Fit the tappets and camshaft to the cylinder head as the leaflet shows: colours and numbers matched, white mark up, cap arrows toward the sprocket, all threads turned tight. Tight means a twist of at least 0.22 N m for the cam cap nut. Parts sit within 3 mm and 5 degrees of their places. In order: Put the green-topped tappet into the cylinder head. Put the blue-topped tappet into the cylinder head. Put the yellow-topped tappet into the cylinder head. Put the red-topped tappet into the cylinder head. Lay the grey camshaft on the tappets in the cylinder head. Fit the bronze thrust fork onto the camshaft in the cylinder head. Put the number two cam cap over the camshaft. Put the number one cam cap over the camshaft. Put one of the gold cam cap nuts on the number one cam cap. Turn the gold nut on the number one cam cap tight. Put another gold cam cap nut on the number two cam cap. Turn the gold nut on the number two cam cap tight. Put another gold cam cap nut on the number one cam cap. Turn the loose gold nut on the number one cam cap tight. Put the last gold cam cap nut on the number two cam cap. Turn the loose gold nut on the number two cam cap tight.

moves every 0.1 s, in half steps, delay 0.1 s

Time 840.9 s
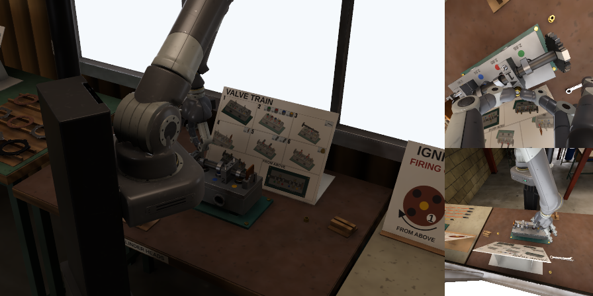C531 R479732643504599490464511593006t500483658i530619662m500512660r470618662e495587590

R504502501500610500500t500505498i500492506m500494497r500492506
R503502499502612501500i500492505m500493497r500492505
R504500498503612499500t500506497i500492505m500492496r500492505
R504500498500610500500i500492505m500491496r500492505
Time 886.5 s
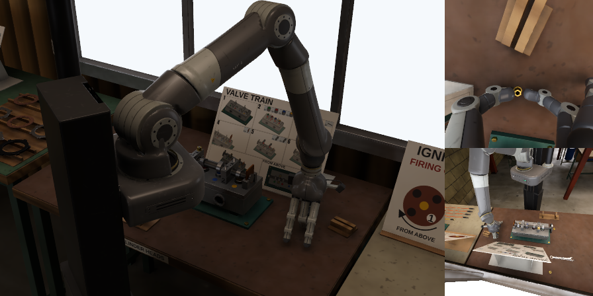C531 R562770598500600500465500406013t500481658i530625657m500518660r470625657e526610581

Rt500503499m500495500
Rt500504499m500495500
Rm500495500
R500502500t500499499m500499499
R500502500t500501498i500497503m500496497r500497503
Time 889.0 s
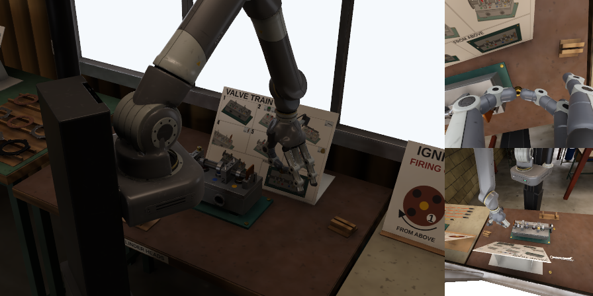C531 R541729608500600500581500441006t500483658i530595676m500512660r470600675e507577569

R467476516500416500500e499486477
R466476518500414500500
R467478516499412502500
R470478516499412502500
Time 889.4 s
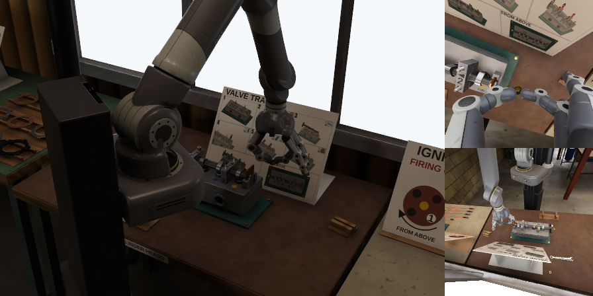C531 R533724612500600500600500504006t500483658i530595676m500512660r470600675e506574564

R467478516502414501500
R464478517502416501500
R465480515499420502500
R466482518499424502500
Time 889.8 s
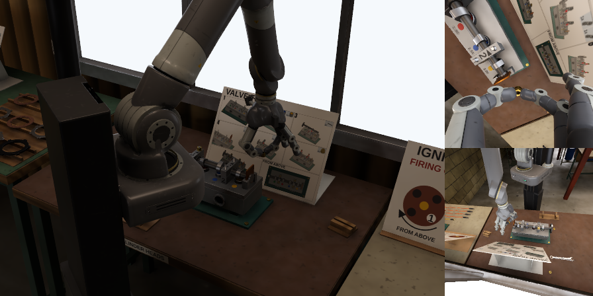C531 R526719616500600500577500563006t500483658i530595676m500512660r470600675e506571560

R465484520500428500500
R464486517500434500500
R462488517499440502500
R463490519499444502500
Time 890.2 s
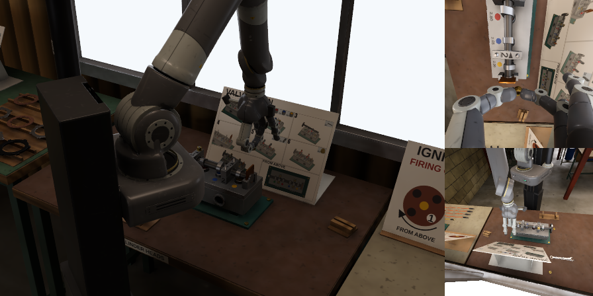C531 R519717620500600500542500591006t500483658i530595676m500512660r470600675e506571559

R463494519500450500500e504504501
R462498520500454500500
R463504519500458500500
R463508519500460500500
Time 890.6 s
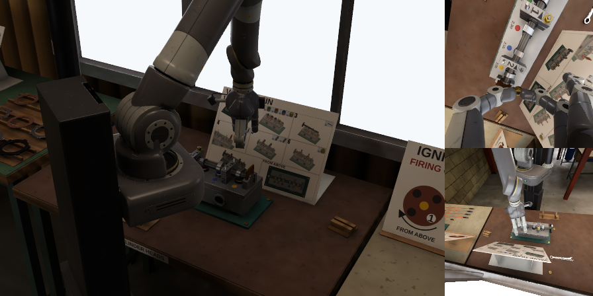C531 R511716624500600500507500600006t500483658i530595676m500512660r470600675e506572560

R471516514500470500500
R486522507
R497524501502498501500
R501518498
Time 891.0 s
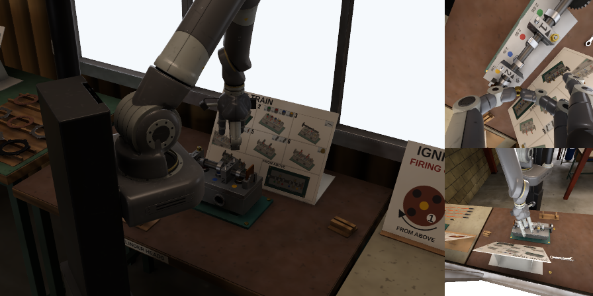C531 R507721626500600500493500600006t500483658i530595676m500512660r470600675e507574564

R501514498
R500510500500500500500
R500506500
R500502500
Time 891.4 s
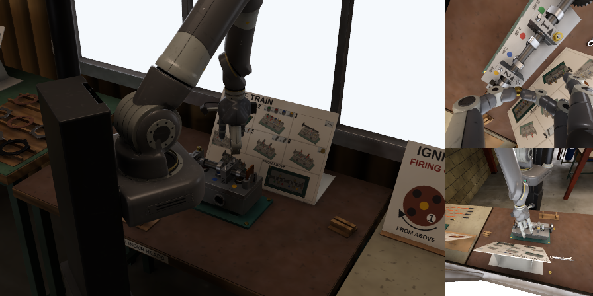C531 R507723626500600500493500600006t500483658i530595676m500512660r470600675e508576565

hold
R500500500
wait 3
R500502500
R500508500
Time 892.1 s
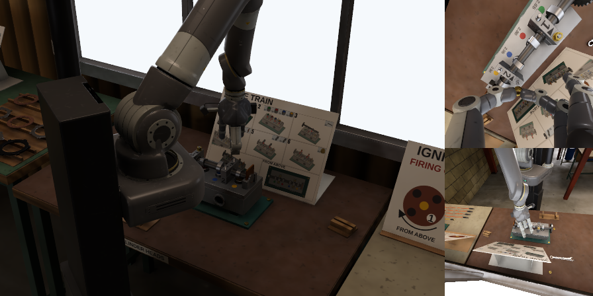C531 R507723626500600500493500600006t500483658i530595676m500512660r470600675e508576565

R501510498
R501510498
R501510498
R500512500
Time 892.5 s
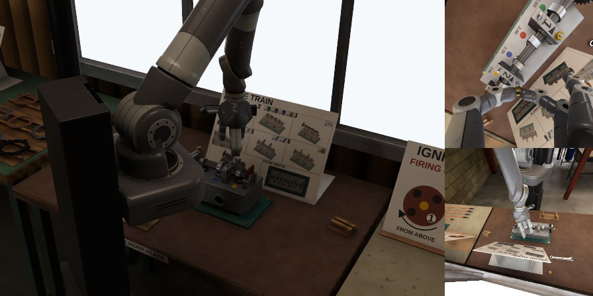C531 R507725626500600500493500600006t500483658i530595676m500512660r470600675e509577567

R500512500
R500510500
R500510500498500499500
R501510498
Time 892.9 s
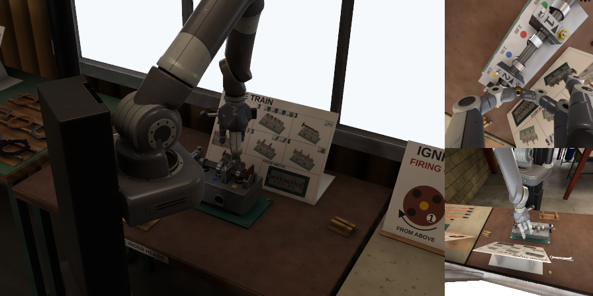C531 R507728626500600500493500600006t500483658i530595676m500512660r470600675e509578569

R501512498
R500512500
R500510500
R500510500
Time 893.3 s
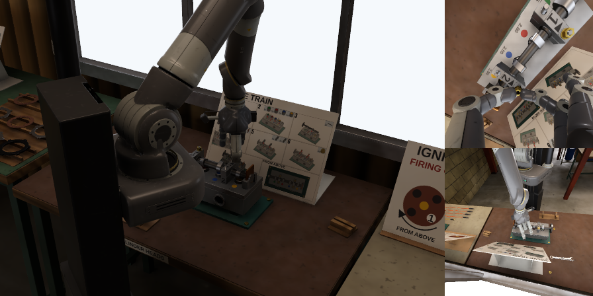C531 R507731626500600499493501600006t500483658i530595676m500512660r470600675e510580570

R500508500
R500500500
hold
hold
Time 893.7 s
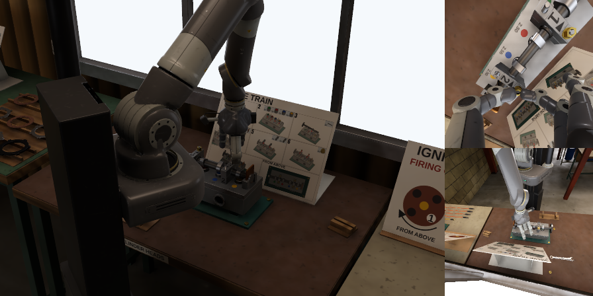C531 R507731626500600499493501600006t500483658i530595676m500512660r470600675e510580571

hold
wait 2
R502500501500546500500
R502500501500594500500t500505497m500492496
R503500499501610498500t500506497
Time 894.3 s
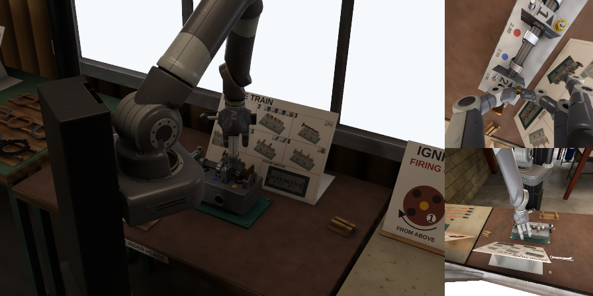C531 R507731626500600499538501592006t500483658i530595676m500512660r470600675e507579572

R503500499501610498500
R503500499500612500500
R503500499500612500500
R503500499501610498500
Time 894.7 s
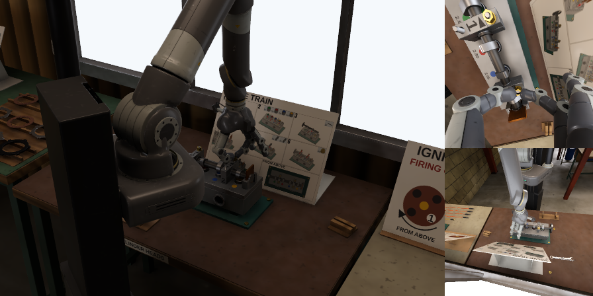C531 R508731625500600500595500532006t500483658i530595676m500512660r470600675e499577576

R501500498501610498500
R501500498500610500500e468496515
R501500498500602500500
R501500498500562500500
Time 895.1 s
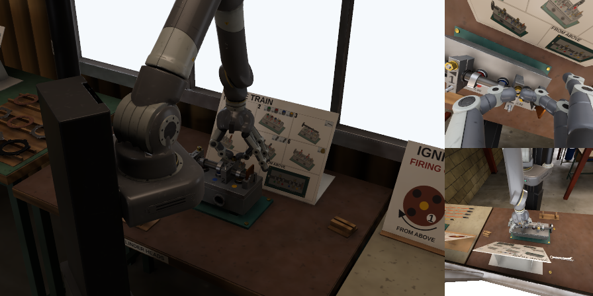C531 R508731625500600500590500456006t500483658i530595676m500512660r470600675e491576580

R501500498498520499500
hold
hold
R503500499500500500500t500504498m500494497
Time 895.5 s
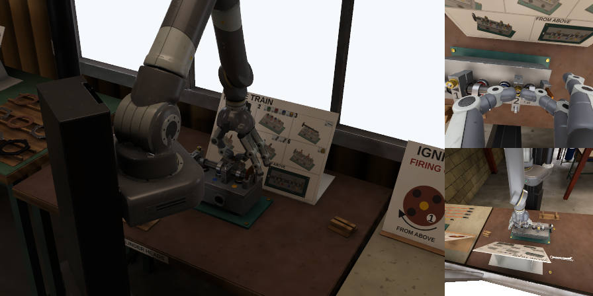C531 R508731625500600499588500452006t500483658i530595676m500512660r470600675e490576581

R503500499500496500500t500502499m500498499
R502502501501464503500t500499500m500501500
R500504500501426506500t500498500m500503500
R500502500502408508500t500496500m500504500
R500502500502406508500t500496500m500504500
